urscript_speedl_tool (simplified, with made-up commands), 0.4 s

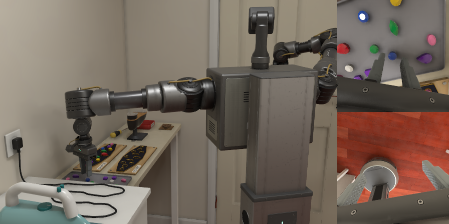R 551 456 1874, 0 100 0, 98 0 19, 110. L -357 633 1488, 0 100 0, -74 0 68, 31. Base. Camera 679, 0 24 97, 100 2 0

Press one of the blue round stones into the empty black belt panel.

right: speedl(in_tool([0.000, 0.000, 0.000, 0.00, 0.00, 0.00]), a=5)
right: rq_move(0)
left: speedl(in_tool([-0.007, 0.001, 0.023, 0.00, 0.00, 0.00]), a=5)
left: rq_move(184)
set_base([0.000, 0.000, 0.000])
